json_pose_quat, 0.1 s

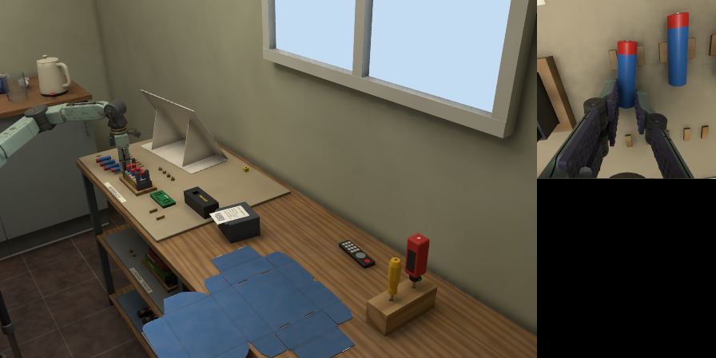R 715 -209 39, 0 0 -100, 43 90 0, 17. Base. Camera -481 -1953 980, 69 56 -45, 62 -79 -3
{"arm": {"position": [0.715, -0.209, 0.039], "rotation": [0.001, 0.220, 0.976, 0.001], "gripper": 0.017}, "base": [0.000, 0.000, 0.000]}

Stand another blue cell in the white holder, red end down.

{"arm": {"position": [0.713, -0.216, 0.086], "rotation": [0.053, 0.215, 0.975, -0.004], "gripper": 0.010}}
